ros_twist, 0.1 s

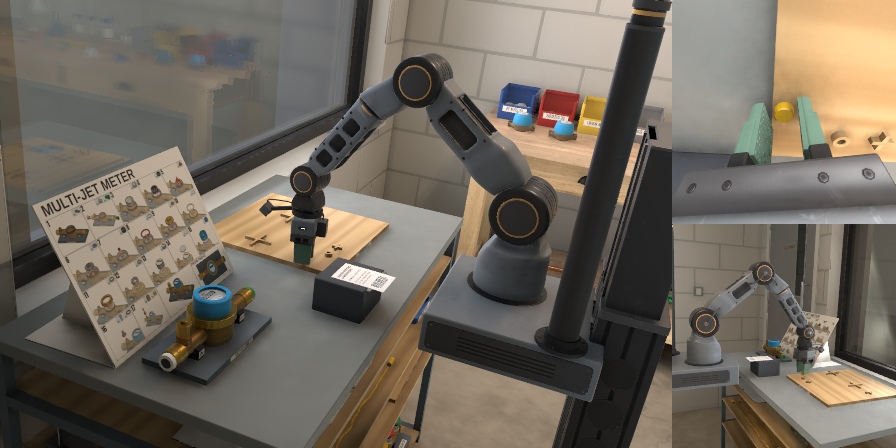R 521 -32 32, 0 0 -100, 25 -97 0, 28. Base. Camera -25 1240 694, 32 -87 -38, -92 -39 10

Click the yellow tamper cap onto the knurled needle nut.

twist: {linear: {x: 0.003, y: 0.000, z: -0.008}, angular: {x: 0.00, y: 0.00, z: 0.00}}
gripper: {position: 0.028}
cmd_vel: {linear: {x: 0.000, y: 0.000}, angular: {z: 0.00}}
